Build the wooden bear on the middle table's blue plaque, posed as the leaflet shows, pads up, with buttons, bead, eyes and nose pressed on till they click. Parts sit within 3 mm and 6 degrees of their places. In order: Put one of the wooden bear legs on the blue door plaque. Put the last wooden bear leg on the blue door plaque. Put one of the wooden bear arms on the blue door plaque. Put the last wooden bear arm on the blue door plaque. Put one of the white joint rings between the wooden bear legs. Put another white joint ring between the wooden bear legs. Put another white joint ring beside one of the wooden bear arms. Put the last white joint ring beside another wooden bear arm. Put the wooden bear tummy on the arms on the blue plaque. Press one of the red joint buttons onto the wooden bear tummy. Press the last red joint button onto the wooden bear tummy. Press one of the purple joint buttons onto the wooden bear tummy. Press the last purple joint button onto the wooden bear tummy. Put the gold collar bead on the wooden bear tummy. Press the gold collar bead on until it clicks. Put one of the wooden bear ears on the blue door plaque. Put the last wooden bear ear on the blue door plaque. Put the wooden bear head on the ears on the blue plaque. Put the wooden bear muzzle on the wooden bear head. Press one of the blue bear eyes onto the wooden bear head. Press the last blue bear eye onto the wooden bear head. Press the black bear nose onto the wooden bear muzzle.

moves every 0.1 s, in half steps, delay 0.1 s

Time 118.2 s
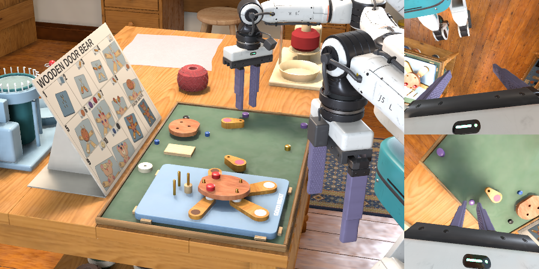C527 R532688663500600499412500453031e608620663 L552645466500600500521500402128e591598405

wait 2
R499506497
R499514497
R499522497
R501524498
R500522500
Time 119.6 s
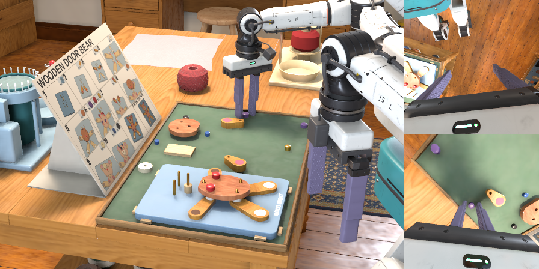C527 R532694663500600499412500453031e607620663 L552645466500600500521500402128e591598405

hold
hold
hold
R500486500
R498468499
R499440493500496500500e497508501
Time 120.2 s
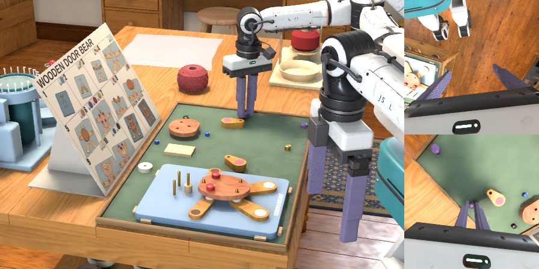C527 R532693663500600499412500453018e607620663 L552645466500600500521500402128e591598405

R499422482500492500500
R495430452501486498500
R491450422499484497500
R489474403501482498500
R491492393498480499500
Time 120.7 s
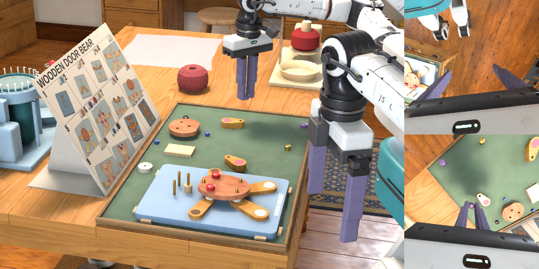C527 R531676650500600500417500444018e603621663 L552645466500600500521500402128e591598405

R490500390498478499500
R489502392498478499500
R490502390498478499500
R488500389497476501500
R489500392497476501500
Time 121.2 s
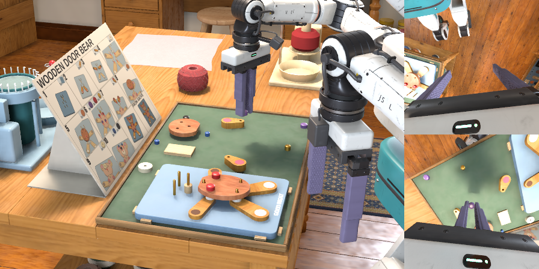C527 R528675619500600500431500428018e587621661 L552645466500600500521500402128e591598405

R489500392498478499500
R490500390498476499500e413502465 Le500500500
R489500392500476500500e410498455
R489500392499478502500e413498450
R489500392497478501500
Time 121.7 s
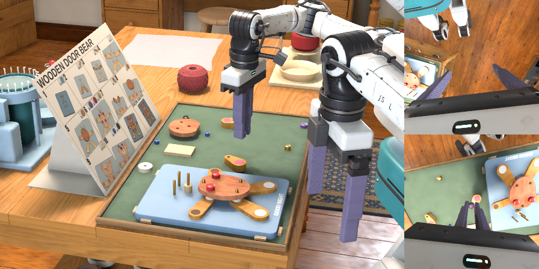C527 R525675589501600501449501414018e562622650 L552645466500600500521500402128e591598405

R488500391498478499500
R488500391498478499500
R489500392497480501500
R490500395499482502500
R493504409499486502500e450496425
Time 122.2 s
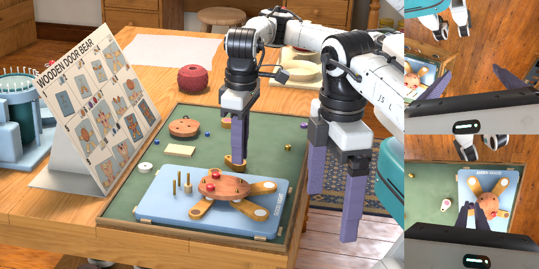C527 R522675562501600500466500406018e544622633 L552645466500600500521500402128e591598405

R493510429497490501500e467498441
R495518458497492501500e482504468
R497526481
R498518495500498500500
R500504500500498500500
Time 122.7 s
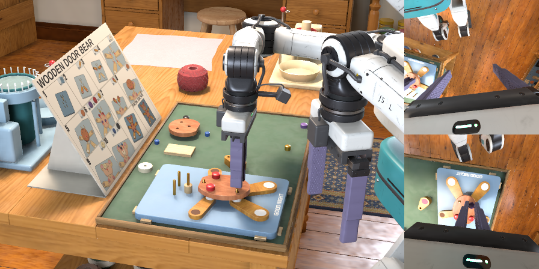C527 R520680546501600500475500403018e535623619 L552645466500600500521500402128e591598405

hold
R500500500
hold
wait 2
R501504498
R501506498
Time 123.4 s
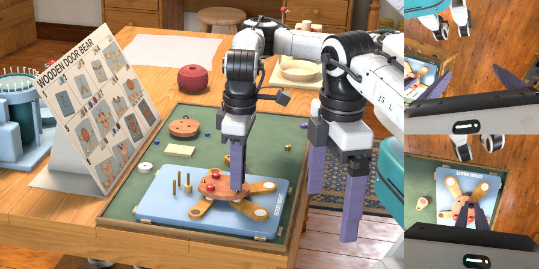C527 R520680546500600500476500403018e535623619 L552645466500600500521500402128e591598405

R501508498
R500508500
R500510500
R500512500
hold
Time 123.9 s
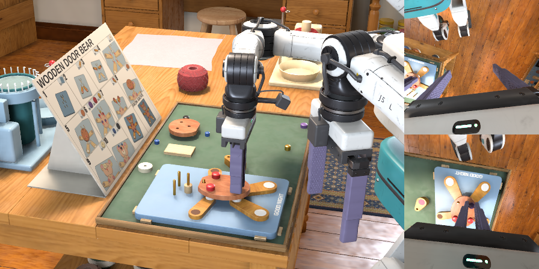C527 R520682545500600500476500403018e535624619 L552645466500600500521500402128e591598405

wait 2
R500508500
R500512500
R500514500
hold
R501508498
R501504498
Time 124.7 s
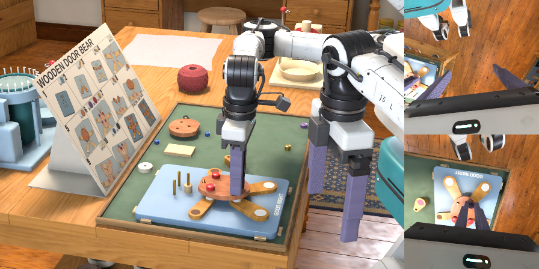C527 R520683545500600500476500403018e535625619 L552645466500600500521500402128e591598405

R501500498
R501498498
hold
R501496498
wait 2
R500496500500500500510
R500496500500500500507
hold
